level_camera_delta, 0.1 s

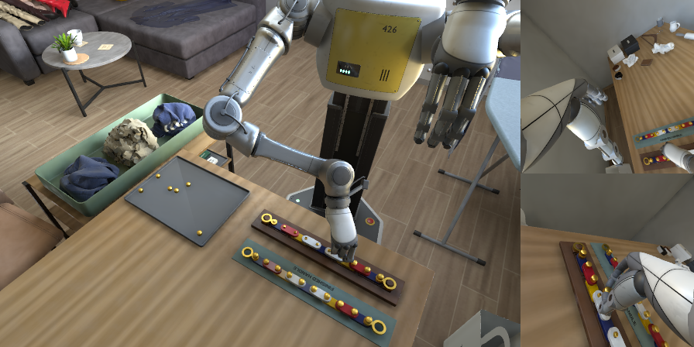R 223 802 488, 0 100 0, 11 0 -99, 1, tips 18 41 122, 18 68 123, 7 49 68, -11 46 60. L 253 281 411, 0 100 0, 37 0 93, 104, tips 9 10 133, 25 -112 135, 6 -113 135, -11 -113 131. Base. Camera 863, -1 71 71, 100 1 0

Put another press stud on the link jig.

R502503500500500500499t499506498i501494498m500499500r500500500 L500500500 B500500500
